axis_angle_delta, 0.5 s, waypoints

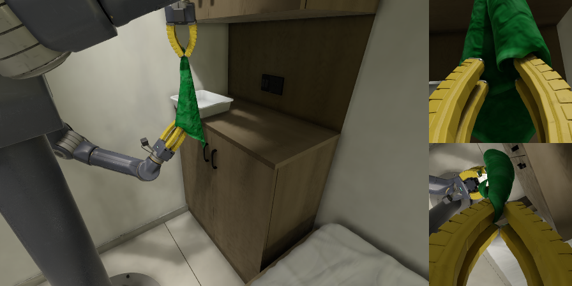R 522 -109 1188, 14 10 -98, 59 -81 0, 0. L 499 -77 918, 64 -30 71, -43 -90 0, 32. Camera -66 -660 1260, 71 52 -47, 58 -81 -2

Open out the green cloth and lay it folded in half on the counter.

right position: 0.0 0.0 0.0; gripper: 0.0
left position: 0.7 -0.3 2.1; rotation: 0.10 0.48 0.87 0.3; gripper: 3.0
